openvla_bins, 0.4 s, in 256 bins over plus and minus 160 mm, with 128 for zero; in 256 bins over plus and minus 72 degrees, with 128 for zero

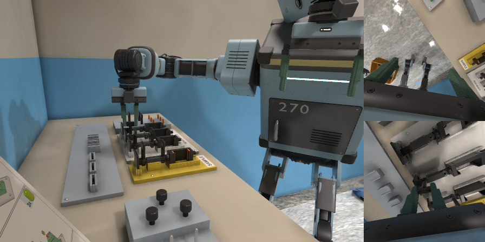R -178 5 789, -3 96 26, 99 -1 17, 27. L 270 -68 462, -2 96 27, -87 -15 47, 110. Base. Camera 300, 2 -96 -27

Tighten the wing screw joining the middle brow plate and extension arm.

128 128 128 128 139 131 97 128 128 128 128 128 128 255 128 128 128
